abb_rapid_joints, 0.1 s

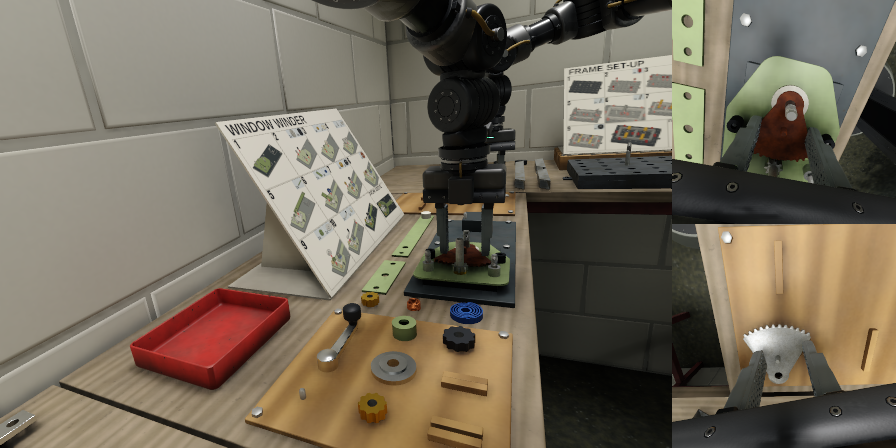R joints 101 53 -116 101 -71 3 23, 497 -411 916, 0 1 -100, 92 40 0, 40. L joints 97 -1 -110 107 -69 1 118, 416 8 905, 0 0 -100, -98 -21 0, 49. Torso joints 754. Base. Camera 236 549 1126, 59 -75 -29, -80 -59 -11
T_ROB_R: MoveAbsJ [100.8,53.2,-116.2,101.2,-71.3,3.2,23.4], vmax, fine, tool0;
T_ROB_R: g_MoveTo 40.4;
T_ROB_L: MoveAbsJ [96.8,-0.8,-109.9,106.8,-68.9,0.9,118.5], vmax, fine, tool0;
T_ROB_L: g_MoveTo 48.9;
Set_torso [754.2];
Set_base [0.0,0.0,0.0];

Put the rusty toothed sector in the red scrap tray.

T_ROB_R: MoveAbsJ [100.0,55.3,-115.2,100.0,-72.5,2.8,31.3], vmax, fine, tool0;
T_ROB_L: MoveAbsJ [96.5,-0.8,-110.1,106.7,-68.8,0.7,118.3], vmax, fine, tool0;
Set_torso [756.6];
